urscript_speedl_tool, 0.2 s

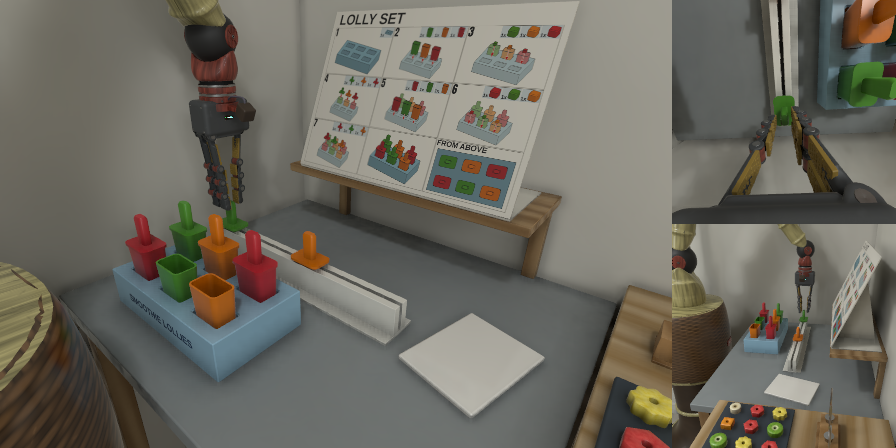R -204 274 723, 0 100 -1, -65 0 -76, 24. Camera 394, 0 42 91, 100 -1 0

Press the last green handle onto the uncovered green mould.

speedl(in_tool([-0.004, -0.002, 0.103, 0.00, 0.00, 0.00]), a=5)
rq_move(209)
